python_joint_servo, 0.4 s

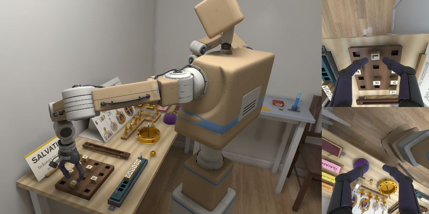R joints 118 41 -122 125 -68 10 30, 323 -279 220, 0 0 -100, -77 63 0, 34, tips 0 -26 146, 0 25 147. L joints 85 65 -112 80 -63 3 -52, 346 519 75, 0 -1 -100, 93 37 -1, 34, tips 0 25 146, 0 -25 147. Torso joints 623. Base. Camera -356 808 725, 59 -69 -42, -75 -66 4
right.servo_j([2.062, 0.712, -2.122, 2.190, -1.188, 0.166, 0.524])
right.gripper.move(0.034)
right.move_thumb(0.000, -0.026, 0.146)
right.move_index(0.000, 0.025, 0.147)
left.servo_j([1.478, 1.143, -1.959, 1.398, -1.092, 0.045, -0.915])
left.gripper.move(0.034)
left.move_thumb(0.000, 0.025, 0.146)
left.move_index(0.000, -0.025, 0.147)
torso.move(0.623)
base.move(0.000, 0.000, 0.000)

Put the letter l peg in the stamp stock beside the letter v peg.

right.servo_j([2.061, 0.712, -2.122, 2.189, -1.187, 0.166, 0.523])
left.servo_j([1.474, 1.141, -1.959, 1.400, -1.087, 0.038, -0.911])
left.move_index(0.000, -0.025, 0.146)
